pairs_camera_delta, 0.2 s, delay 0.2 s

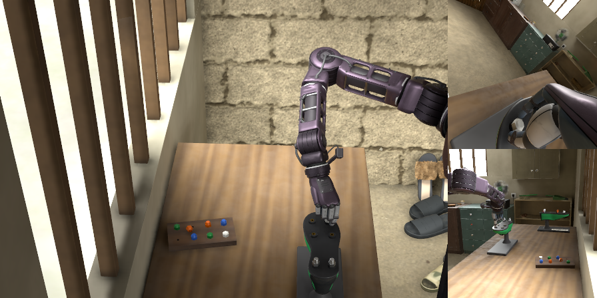R 271 178 1926, 4 81 58, 31 54 -78, 13, tips 13 21 105, 13 57 106, 5 36 62, -9 34 56, -18 33 50. Base. Camera 1451, -3 -81 -59

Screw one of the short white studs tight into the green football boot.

position x=+0 y=+0 z=+0 rotation rx=+0.2 ry=-8.5 rz=-5.5 grip=-9 thumb thumb_x=+0 thumb_y=+6 thumb_z=+0 index index_x=+0 index_y=-6 index_z=+0 middle middle_x=+0 middle_y=+0 middle_z=+0 ring ring_x=+0 ring_y=+0 ring_z=+0 little little_x=+0 little_y=+0 little_z=+0 | base forward=+0 left=+0 turn_left=+0.0
